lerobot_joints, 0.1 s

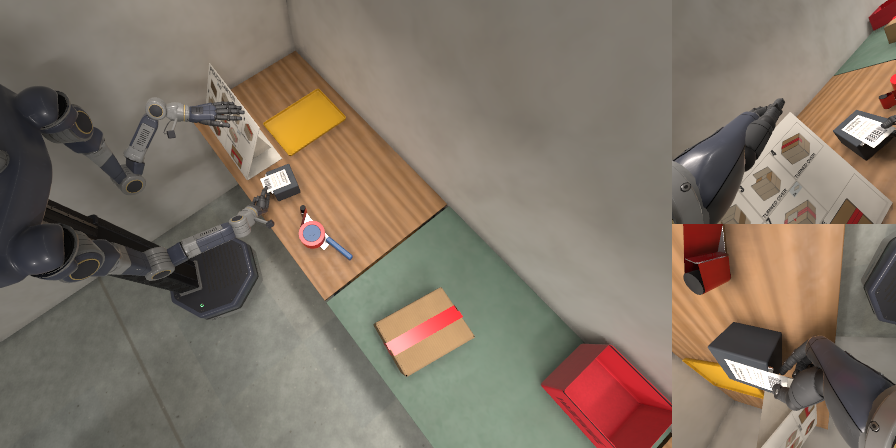R joints -32 14 22 62 47 -47 106, 531 55 75, 51 86 0, 0 0 -100, 7, tips 15 31 124, 16 63 125, 6 44 74, -10 40 66, -22 39 59. L joints 76 -2 -47 120 36 -68 -37, 467 269 263, 41 -8 -91, -89 16 -42, 28, tips 56 -104 74, 26 -140 101, 5 -153 102, -18 -145 98, -40 -123 85. Torso joints 702. Base. Camera 668 -605 1266, 7 33 -94, 94 -33 -4
{"right_j1.pos": -32.2, "right_j2.pos": 13.7, "right_j3.pos": 21.9, "right_j4.pos": 62.5, "right_j5.pos": 47.2, "right_j6.pos": -47.1, "right_j7.pos": 105.5, "right_grip.pos": 7, "right_thumb_x.pos": 15.0, "right_thumb_y.pos": 31.1, "right_thumb_z.pos": 124.1, "right_index_x.pos": 15.6, "right_index_y.pos": 62.6, "right_index_z.pos": 125.4, "right_middle_x.pos": 6.2, "right_middle_y.pos": 43.5, "right_middle_z.pos": 74.2, "right_ring_x.pos": -9.9, "right_ring_y.pos": 40.4, "right_ring_z.pos": 65.9, "right_little_x.pos": -21.7, "right_little_y.pos": 39.2, "right_little_z.pos": 59.1, "left_j1.pos": 75.9, "left_j2.pos": -2.0, "left_j3.pos": -47.1, "left_j4.pos": 119.8, "left_j5.pos": 35.8, "left_j6.pos": -68.0, "left_j7.pos": -37.1, "left_grip.pos": 29, "left_thumb_x.pos": 55.8, "left_thumb_y.pos": -104.1, "left_thumb_z.pos": 73.9, "left_index_x.pos": 26.5, "left_index_y.pos": -140.4, "left_index_z.pos": 100.8, "left_middle_x.pos": 4.5, "left_middle_y.pos": -153.2, "left_middle_z.pos": 102.1, "left_ring_x.pos": -17.7, "left_ring_y.pos": -144.6, "left_ring_z.pos": 97.9, "left_little_x.pos": -39.8, "left_little_y.pos": -122.8, "left_little_z.pos": 85.1, "t1.pos": 702.4, "forward.pos": 0.0, "left.pos": 0.0, "turn_left.pos": 0.0}

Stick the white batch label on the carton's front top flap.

{"right_j1.pos": -32.2, "right_j2.pos": 13.7, "right_j3.pos": 21.9, "right_j4.pos": 62.5, "right_j5.pos": 47.2, "right_j6.pos": -47.2, "right_j7.pos": 105.5, "right_grip.pos": 2, "right_thumb_x.pos": 15.0, "right_thumb_y.pos": 35.1, "right_thumb_z.pos": 124.1, "right_index_x.pos": 15.6, "right_index_y.pos": 57.5, "right_index_z.pos": 125.4, "right_middle_x.pos": 6.2, "right_middle_y.pos": 43.6, "right_middle_z.pos": 74.4, "right_ring_x.pos": -9.9, "right_ring_y.pos": 40.4, "right_ring_z.pos": 66.1, "right_little_x.pos": -21.4, "right_little_y.pos": 39.2, "right_little_z.pos": 59.2, "left_j1.pos": 75.9, "left_j2.pos": -2.0, "left_j3.pos": -47.1, "left_j4.pos": 119.8, "left_j5.pos": 35.8, "left_j6.pos": -68.0, "left_j7.pos": -37.1, "left_grip.pos": 29, "left_thumb_x.pos": 55.3, "left_thumb_y.pos": -104.5, "left_thumb_z.pos": 73.2, "left_index_x.pos": 27.2, "left_index_y.pos": -143.4, "left_index_z.pos": 97.0, "left_middle_x.pos": 4.5, "left_middle_y.pos": -153.1, "left_middle_z.pos": 102.3, "left_ring_x.pos": -17.9, "left_ring_y.pos": -145.0, "left_ring_z.pos": 98.1, "left_little_x.pos": -39.7, "left_little_y.pos": -122.8, "left_little_z.pos": 85.1, "t1.pos": 702.4, "forward.pos": 0.0, "left.pos": 0.2, "turn_left.pos": 0.0}
